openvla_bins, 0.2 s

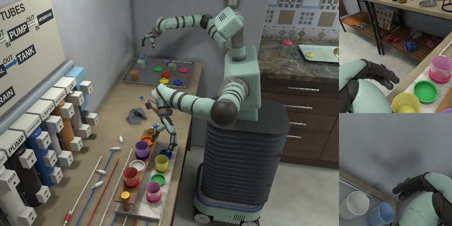R -139 -440 1803, -6 76 65, -83 -39 39, 75, tips 12 -4 105, 20 83 106, 5 83 105. L -34 127 1076, -45 88 17, -81 -48 35, 64, tips 13 -1 105, 20 -77 105, 5 -78 105. Base. Camera 1727, 0 -81 -59

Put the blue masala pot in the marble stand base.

113 129 163 130 149 149 237 128 128 128 128 128 128 128 128 128 125 119 129 154 87 112 204 128 128 128 128 128 128 128 128 128 128 128 128
